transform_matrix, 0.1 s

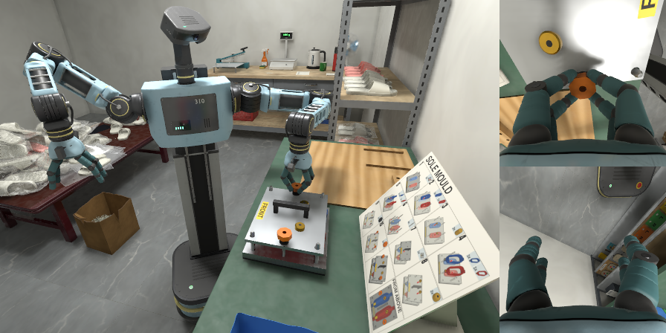R 302 -360 197, 0 0 -100, 0 100 0, 112, tips 19 -66 131, 19 66 131, -19 66 131, -19 -66 131. L 401 310 108, -1 0 -100, -64 -77 0, 13, tips 19 13 129, 19 -16 131, -19 -14 130, -19 15 131. Base. Camera 1104 -11 603, -86 20 -48, 24 97 -3
right matrix: -1.000 0.002 -0.002 0.302 0.002 1.000 -0.001 -0.360 0.002 -0.001 -1.000 0.197; gripper: 0.112; thumb: 0.019 -0.066 0.131; index: 0.019 0.066 0.131; middle: -0.019 0.066 0.131; ring: -0.019 -0.066 0.131
left matrix: 0.772 -0.635 -0.006 0.401 -0.635 -0.772 0.003 0.310 -0.006 0.001 -1.000 0.108; gripper: 0.013; thumb: 0.019 0.013 0.129; index: 0.019 -0.016 0.131; middle: -0.019 -0.014 0.130; ring: -0.019 0.015 0.131
base: 0.000 0.000 0.000

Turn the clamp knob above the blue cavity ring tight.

right matrix: -1.000 0.002 -0.002 0.302 0.002 1.000 0.000 -0.360 0.002 0.000 -1.000 0.197
left matrix: 0.726 -0.688 -0.006 0.401 -0.688 -0.726 0.003 0.310 -0.007 0.002 -1.000 0.109; gripper: 0.000; thumb: 0.018 -0.002 0.122; index: 0.020 0.015 0.113; middle: -0.017 0.012 0.116; ring: -0.017 -0.017 0.113
